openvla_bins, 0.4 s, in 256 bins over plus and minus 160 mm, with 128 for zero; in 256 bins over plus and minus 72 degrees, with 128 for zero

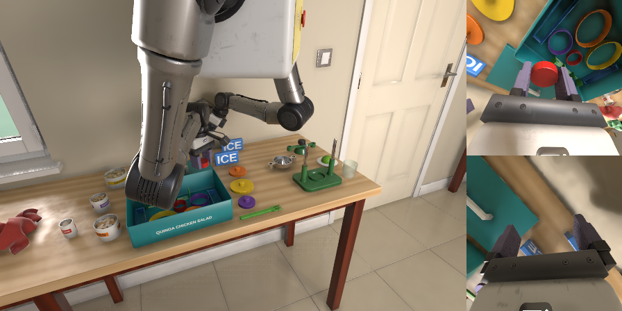R -114 -112 1157, -47 70 54, 24 -49 84, 94. L -109 21 868, 5 88 46, -61 40 -69, 43. Base. Camera 568, -5 -88 -46

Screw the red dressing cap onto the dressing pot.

128 128 128 128 128 128 255 52 153 106 126 84 105 93 128 128 128
